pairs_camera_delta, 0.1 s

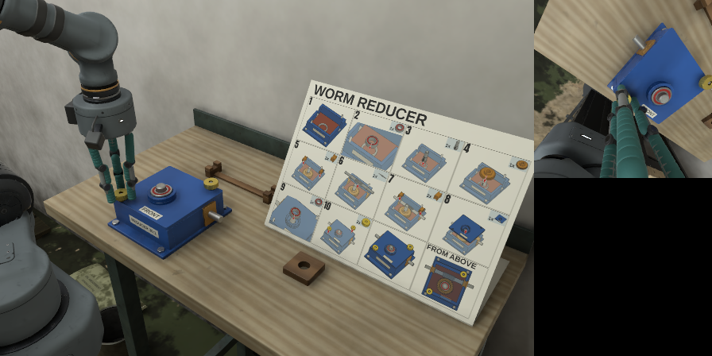R -284 26 978, 1 84 54, 70 -39 60, 28. Camera 629, -1 -84 -54

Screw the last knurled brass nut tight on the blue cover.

position x=+1 y=+0 z=+0 rotation rx=+0.2 ry=+23.6 rz=+14.5 grip=-10
